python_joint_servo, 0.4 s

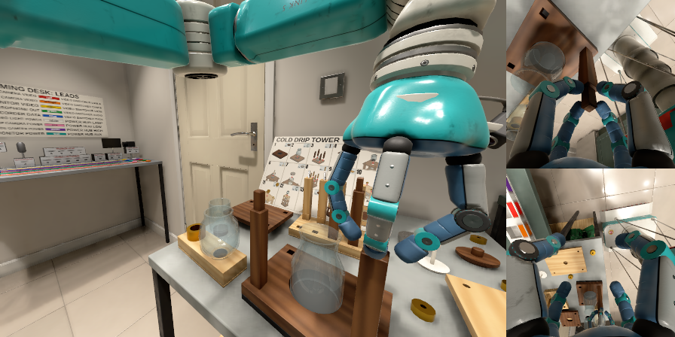R joints 98 94 -57 126 -56 103 116, 312 -320 328, 1 1 -100, -57 82 0, 78, tips 0 -46 123, 45 0 123, 0 46 123, -46 0 123. L joints 102 33 -78 109 -72 87 -2, 330 41 172, -14 8 -99, -13 -99 -6, 24, tips 0 19 123, 20 0 122, 0 -19 123, -17 0 123. Torso joints 351. Base. Head 35 10. Camera 154 53 258, 81 57 -18, 57 -82 0
right.servo_j([1.708, 1.635, -0.989, 2.205, -0.970, 1.804, 2.027])
right.gripper.move(0.078)
right.move_thumb(0.000, -0.046, 0.123)
right.move_index(0.045, 0.000, 0.123)
right.move_middle(0.000, 0.046, 0.123)
right.move_ring(-0.046, 0.000, 0.123)
left.servo_j([1.774, 0.585, -1.369, 1.909, -1.249, 1.516, -0.032])
left.gripper.move(0.024)
left.move_thumb(0.000, 0.019, 0.123)
left.move_index(0.020, 0.000, 0.122)
left.move_middle(0.000, -0.019, 0.123)
left.move_ring(-0.017, 0.000, 0.123)
torso.move(0.351)
base.move(0.000, 0.000, 0.000)
head.move(0.613, 0.176)

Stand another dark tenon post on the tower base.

right.move_index(0.045, 0.000, 0.122)
left.servo_j([1.795, 0.590, -1.349, 1.890, -1.220, 1.540, -0.044])
left.gripper.move(0.025)
left.move_index(0.019, 0.000, 0.123)
left.move_middle(0.000, -0.020, 0.123)
left.move_ring(-0.020, 0.000, 0.123)
